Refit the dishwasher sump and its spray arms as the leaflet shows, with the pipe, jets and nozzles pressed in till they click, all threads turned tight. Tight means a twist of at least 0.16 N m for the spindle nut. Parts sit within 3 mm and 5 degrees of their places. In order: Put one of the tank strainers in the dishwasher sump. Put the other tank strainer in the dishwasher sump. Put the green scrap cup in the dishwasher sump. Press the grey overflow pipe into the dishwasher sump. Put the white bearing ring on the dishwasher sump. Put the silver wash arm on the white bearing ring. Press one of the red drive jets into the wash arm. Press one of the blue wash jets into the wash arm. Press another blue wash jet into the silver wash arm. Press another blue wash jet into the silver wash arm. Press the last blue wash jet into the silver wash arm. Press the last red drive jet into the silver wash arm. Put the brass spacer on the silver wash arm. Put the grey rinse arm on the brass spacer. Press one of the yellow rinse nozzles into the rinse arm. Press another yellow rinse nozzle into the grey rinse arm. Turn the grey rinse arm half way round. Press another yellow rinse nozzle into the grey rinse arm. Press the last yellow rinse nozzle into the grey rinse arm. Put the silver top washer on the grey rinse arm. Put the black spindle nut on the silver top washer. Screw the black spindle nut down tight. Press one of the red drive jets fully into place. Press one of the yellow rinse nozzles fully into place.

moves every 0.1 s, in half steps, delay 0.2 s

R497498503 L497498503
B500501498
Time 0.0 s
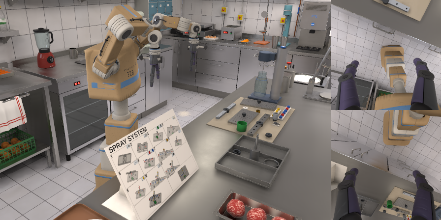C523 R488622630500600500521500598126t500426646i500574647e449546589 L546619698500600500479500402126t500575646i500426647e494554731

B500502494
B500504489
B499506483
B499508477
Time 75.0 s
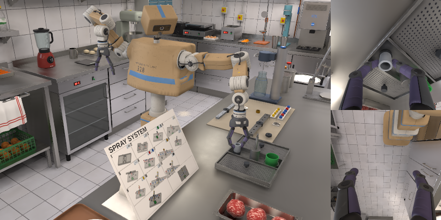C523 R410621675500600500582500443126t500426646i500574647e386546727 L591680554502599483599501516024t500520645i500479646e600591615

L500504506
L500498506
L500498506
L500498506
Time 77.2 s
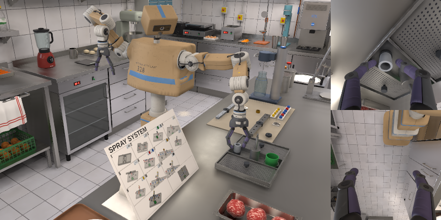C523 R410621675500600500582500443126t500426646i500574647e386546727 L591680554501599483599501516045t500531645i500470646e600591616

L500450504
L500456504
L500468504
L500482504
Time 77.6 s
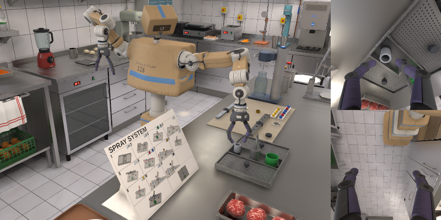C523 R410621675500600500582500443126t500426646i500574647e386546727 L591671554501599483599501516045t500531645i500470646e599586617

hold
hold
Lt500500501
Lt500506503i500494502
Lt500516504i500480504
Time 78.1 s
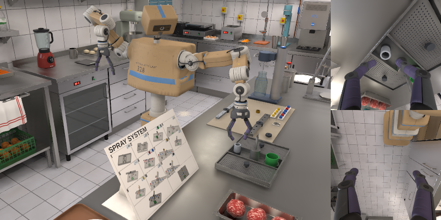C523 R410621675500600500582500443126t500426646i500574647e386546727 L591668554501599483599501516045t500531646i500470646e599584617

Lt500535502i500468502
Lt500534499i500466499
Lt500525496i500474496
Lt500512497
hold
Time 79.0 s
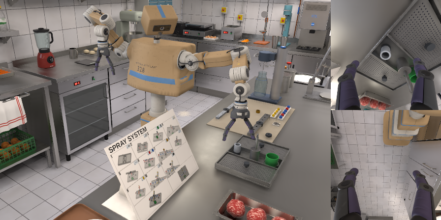C523 R410621675500600500582500443126t500426646i500574647e386546727 L591668554501599483599501516126t500575646i500427647e599584617

L536508569523520486500i500512500
L549512594531528483500t500491499i500511500
L553512611533530483500t500493499i500511500
L556512621534530486500t500494500i500511500
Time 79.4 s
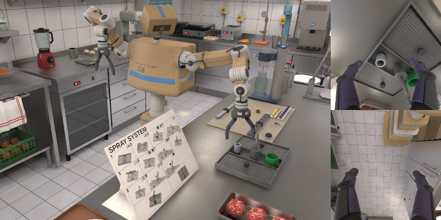C523 R410622675500600500582500443126t500426646i500574647e386546727 L596670562506600493600494507110t500564647i500437647e599582618

L551512628533526488500t500494500i500511500
L548510629530522491500t500493500i500511497
L544508629527520492500t500492500i500512493
L542508633526518494500t500492500i500513487
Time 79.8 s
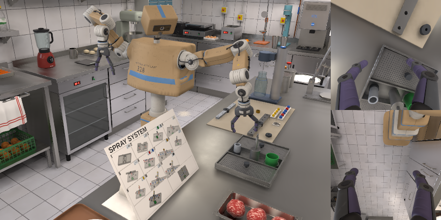C523 R410621675500600500582500443126t500426646i500574647e386546727 L607673587517598514597485483090t500556646i500450647e601577623

L538508631524516495500t500492498i500511486
L537506635521514496500t500492495i500503493
L535504634519512497500t500492492i500502496
L535504634518512499500t500491489
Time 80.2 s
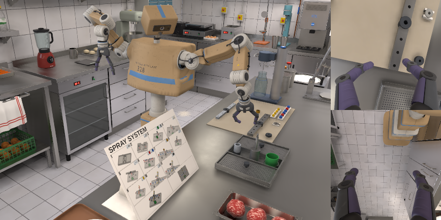C523 R410621675500600500582500443126t500426646i500574647e386546727 L617676614525593528593485467063t500546646i500467635e602570631

L534504636518512499500t500490491i500502499
L533504633518510499500t500489498i500511495
L533504633518510499500t500501500i500501500
L533504633518510499500t500501496
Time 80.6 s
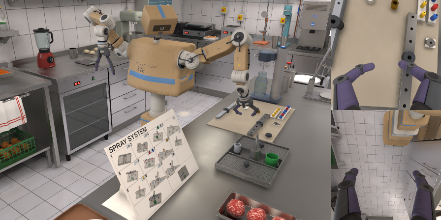C523 R410621675500600500582500443126t500426646i500574647e387546727 L624677642529588537590488457049t500534635i500468631e603566638

L533504633518512499500t500500496i500498501
L533504629518510499500t500499497i500497500
L532504626516510498500t500500499
L529502612513508499500e519524521
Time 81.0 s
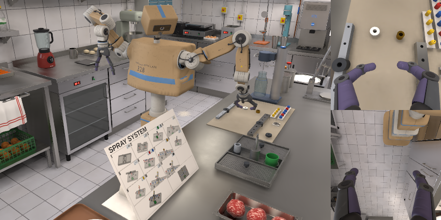C523 R410621675500600500582500443126t500426646i500574647e387546726 L632679669533583546586494449045t500532631i500471631e605566643

L521500585511506500500e516522520
L514500556509504499500e511516511
L507498529
L501498509
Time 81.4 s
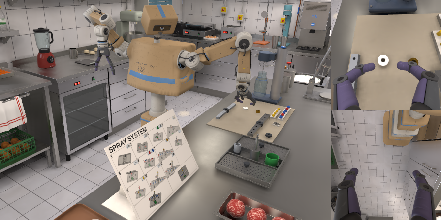C523 R410621675500600500582500443126t500426646i500574647e386546726 L638680692536578552583499444046t500532630i500469630e608570647

hold
hold
hold
hold
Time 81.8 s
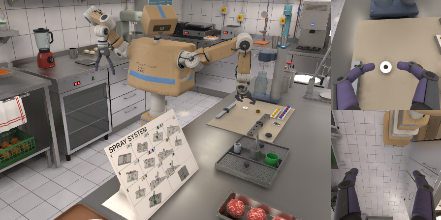C523 R410621675500600500582500443126t500426646i500574647e387546726 L639680696537576553582500443046t500532630i500469630e609572647

hold
hold
L498498499
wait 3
L501516507
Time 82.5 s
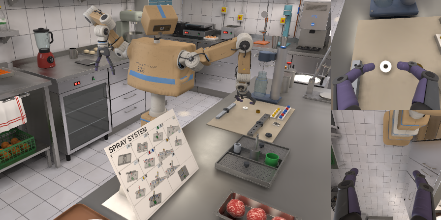C523 R410621675500600500582500443126t500426646i500574647e387546726 L639680695537576553582500443046t500532630i500469630e609572647

L501532509
L501538507
L500536504498500499500
L498530504
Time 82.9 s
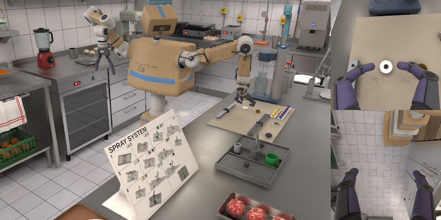C523 R410621675500600500582500443126t500426646i500574647e387546726 L639685696537576553582500443046t500532630i500469630e611576646

L498522504
L499510502
hold
hold
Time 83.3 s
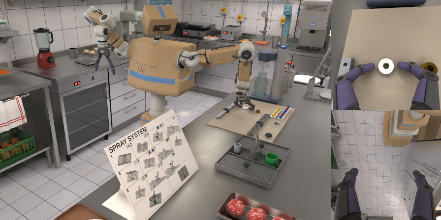C523 R410621675500600500582500443126t500426646i500574647e387546726 L639691696537576553582499443046t500532630i500469630e613583644

Li500503499
Lt500497499i500506498
Lt500495499i500510497
Lt500501500i500498501
Lt500502500
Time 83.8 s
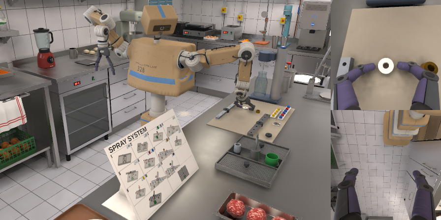C523 R410621675500600500582500443126t500426646i500574647e387546726 L639691696537577553582499443044t500531630i500471629e613583644

hold
L501498503t500493500i500504501
L503498503500502500500i500505500e495510472
L500498504i500505500e489520450
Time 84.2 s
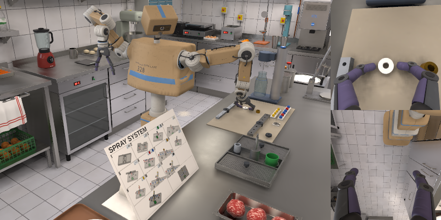C523 R410621675500600500582500443126t500426646i500574647e387546726 L639691696537577553582499443044t500531630i500470630e613583644

Lt500497500i500505500e491516464
L498498504i500505500
Lt500502500i500501500
Lt500501499i500503498
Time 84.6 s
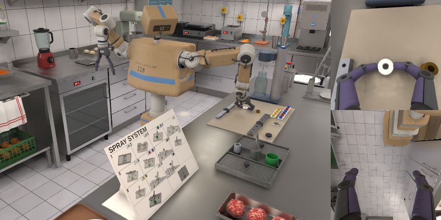C523 R410622675500600500582500443126t500426646i500574647e387546726 L639691696537576553582500442032t500524630i500475630e611586637

Lt500499499i500504498
Lt500496499i500505499
hold
Lt500497500i500503500
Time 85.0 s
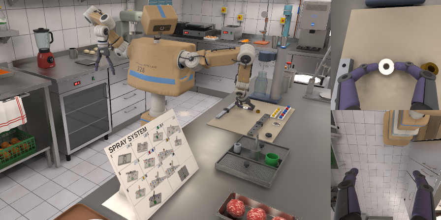C523 R410621675500600500582500443126t500426646i500574647e387546726 L639691697537577552582499442031t500525629i500477630e611586637

Lt500499500
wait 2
Lt500498499
hold
L498496504
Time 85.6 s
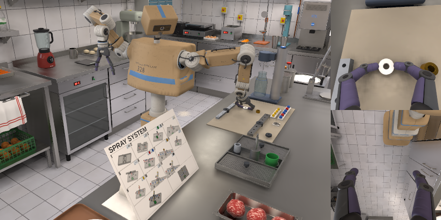C523 R410622675500600500582500443126t500426646i500574647e387546726 L639691697537576552582500442030t500524630i500478631e611586637

L498478504
L499452502
L499416502
L502392496
L508384471
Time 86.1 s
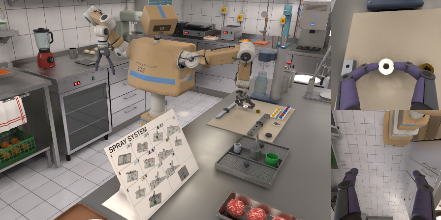C523 R410621675500600500582500443126t500426646i500574647e387546726 L639687697537576552582500442030t500524630i500478631e610581639

L515390439t500497499i500504498
L522412405i500505498
L528440386
L531458374t500497499i500506498
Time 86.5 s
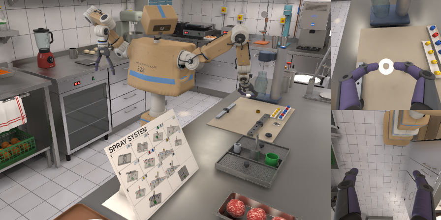C523 R410621675500600500582500443126t500426646i500574647e387546726 L641664690538576552582499442030t500524630i500478631e598558641

L533468371
L530470372
L528472371499502502500
L521474368498508506500
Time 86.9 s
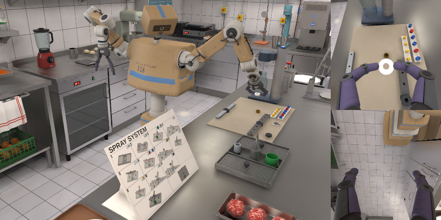C523 R410622675500600500582500443126t500426646i500574647e387546726 L647654664538576553582500442030t500524630i500478630e589554631

L510476368496516509500
L493480371492528514500
L480484372490540518500
L467486378488550519500
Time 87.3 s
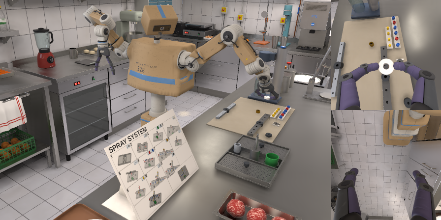C523 R410621675500600500582500443126t500426646i500574647e387546727 L651649636538578550578502438029t500524630i500478630e585557622

L459488381487556521500
L453492389486562518500
L450494397487564514500
L448496402487564510500e490482513
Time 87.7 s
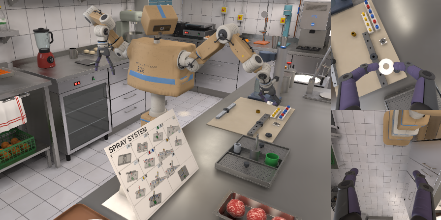C523 R410622675500600500582500443126t500426646i500574647e386546727 L644647608540586531552506415029t500524630i500478630e579554620

L446496401487566505500e509488521
L445498403487566501500e523496523
L446498401486568496500e527506518
L446498401488566493500e528514510
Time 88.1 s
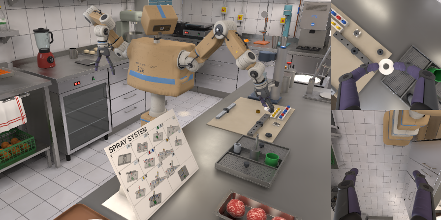C523 R410621675500600500582500443126t500426646i500574647e387546727 L633647585541591504508501400029t500524630i500478630e577551622

L448498402488564486500e530522500
L446496401488564482500e522524490
L447500404487562479500
L449510409489556476500
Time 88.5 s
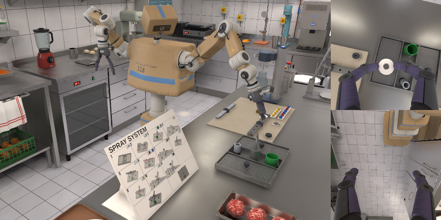C523 R410621675500600500582500443126t500426646i500574647e387546727 L622647563542588477460495408029t500524630i500478630e583553625

L456522423490548476500
L473532452494532484500
L489534480494514493500
L496522498496504498500
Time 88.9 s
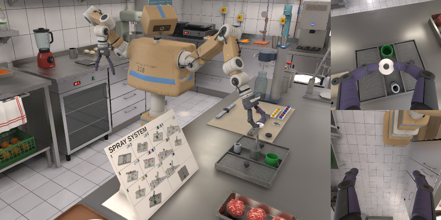C523 R410622675500600500582500443126t500426646i500574647e387546727 L611649543541579455427499432029t500524630i500478630e581558618

L498506504i500505498
Lt500498500i500503499
hold
hold
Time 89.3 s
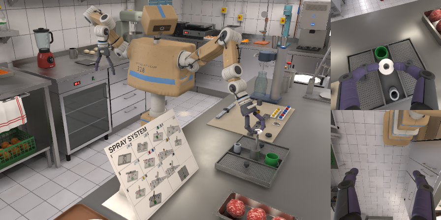C523 R410621675500600500582500443126t500426646i500574647e386546727 L610654540541577450422500437029t500524630i500478630e582561615

hold
hold
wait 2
L500494504
hold
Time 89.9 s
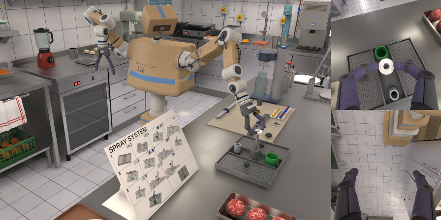C523 R410621675500600500582500443126t500426646i500574647e387546727 L610654540540577450423500437030t500524630i500478631e582561615

hold
hold
L498500504498500499500
L498506506497500497500
L500512504
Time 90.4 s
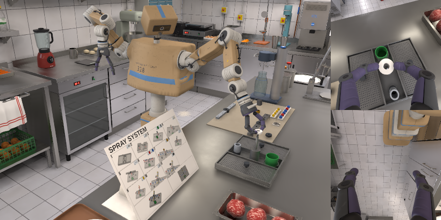C523 R410621675500600500582500443126t500426646i500574647e387546727 L610654540541577450423500437030t500524630i500478631e582561615

L500514504
L499514502
L498514504
L500516504
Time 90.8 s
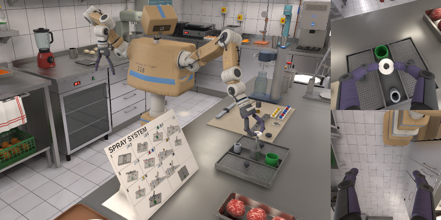C523 R410621675500600500582500443126t500426646i500574647e387546727 L610658540542576449423500437030t500524630i500478631e582563614

L500518504
L499524502
L498534504
L500540504
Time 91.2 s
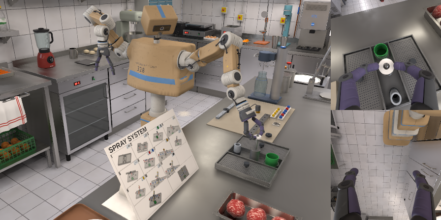C523 R410621675500600500582500443126t500426646i500574647e387546727 L610662540542576449423500437030t500524630i500478631e583565612

L500540504
L500536504
L500532504
L498524504
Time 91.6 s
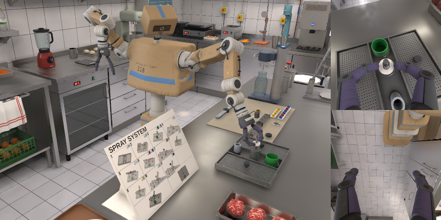C523 R410621675500600500582500443126t500426646i500574647e387546727 L610671540542576450423500437030t500524630i500478631e584572609

L498514504
hold
hold
hold
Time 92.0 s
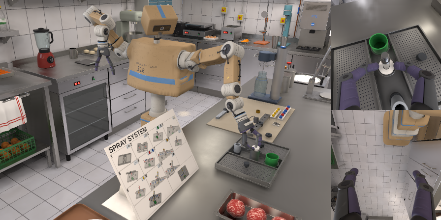C523 R410621675500600500582500443126t500426646i500574647e386546727 L610676540542576449423500437030t500524630i500478631e585576608

Lt500499499i500502499
Lt500500499i500501500
Lt500502500i500498500
Lt500504500i500496500
Lt500507502i500492500
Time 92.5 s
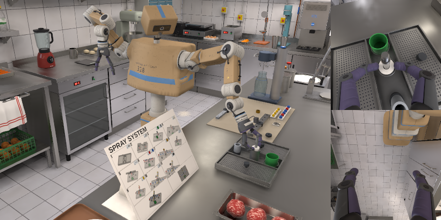C523 R410621675500600500582500443126t500426646i500574647e386546727 L610676540542576449423500437031t500525630i500478631e585576608

Lt500505500
Li500496500
Lt500500499
hold
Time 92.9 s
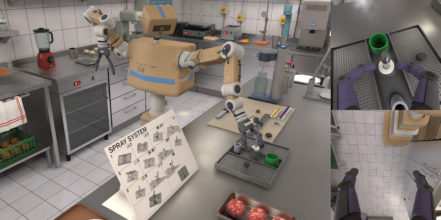C523 R410621675500600500582500443126t500426646i500574647e387546727 L610676540542576449423500437044t500531631i500471631e585576608

Lt500499500
L501486503
L501466503
L498452504
L498450504
L498464504
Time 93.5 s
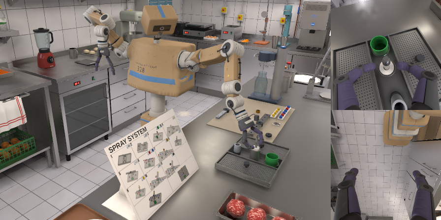C523 R410621675500600500582500443126t500426646i500574647e387546727 L610672540542575449422500437044t500531630i500470631e585574608

L501482503
hold
hold
hold
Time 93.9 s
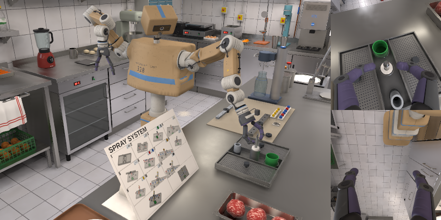C523 R410622675500600500582500443126t500426646i500574647e387546727 L610667540541576449422500437044t500531630i500470631e584569611

Lt500502502i500498502
Lt500510510i500489510
Lt500526516i500473516
Lt500535513i500467513
Lt500532505i500472506
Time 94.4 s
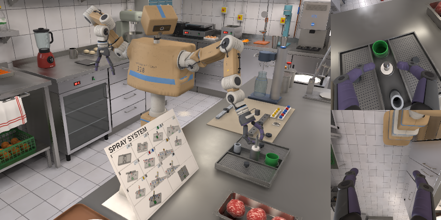C523 R410622675500600500582500443126t500426646i500574647e386546727 L610667540542576449423500437050t500534634i500467634e584569611

Lt500519500i500481501
Li500490499
hold
hold
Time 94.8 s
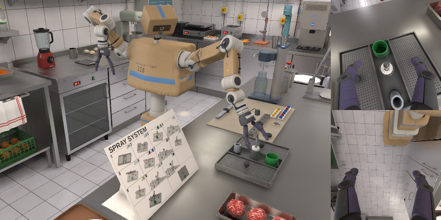C523 R410621675500600500582500443126t500426646i500574647e387546727 L610667540542576449423500437125t500572646i500431647e584569611

L496496524500494506500t500488500i500512500
L493498547499484513500t500487500
L490500576500474520500t500489500i500512500
L486502600502464527500t500493500i500511500
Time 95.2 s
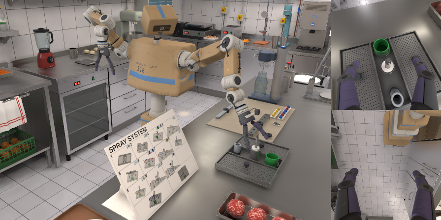C523 R410622675500600500582500443126t500426646i500574647e387546727 L610667543541577451425498434118t500568647i500433647e584569612

L483502619503456529500t500495500i500511500e512466540
L484502626503450529500t500495500i500511500e509464541
L485504628504448528500t500494500i500511500e510468543
L488506632505444528500t500493500i500511500e511472546
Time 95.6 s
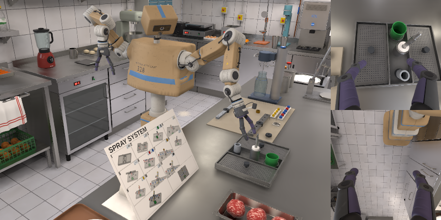C523 R410621675500600500582500443126t500426646i500574647e386546727 L606668564538584461446486417094t500557647i500447647e588562619

L502506629506440526500t500492500i500512500e510476548
L520504619507438525500t500492500i500511500e513480547
L537506613508436523500t500492500i500505500
L553506602509436519500t500492500i500504500
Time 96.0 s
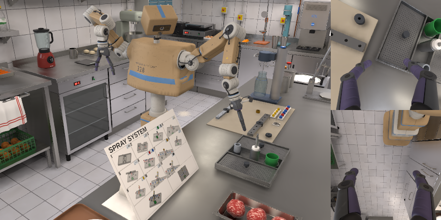C523 R410622675500600500582500443126t500426646i500574647e387546727 L606670591533592478488481403072t500549647i500460647e590556630

L565506592511432515500t500492500
L574506583512434512500t500501500
L584506579514434508500t500493499i500513498
L589506572513436505500t500495500i500501500
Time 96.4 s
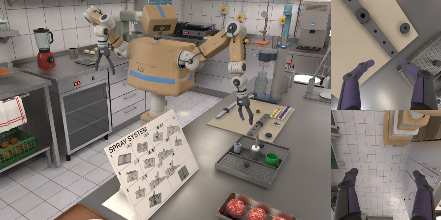C523 R410621675500600500582500443126t500426646i500574647e387546726 L617672612526597498536489408058t500539647i500465647e594554639

L584504563513440501500t500489498i500512497
L576504556513448499500t500499500i500495501
L558502544510460498500t500501500
L538500529506474496500
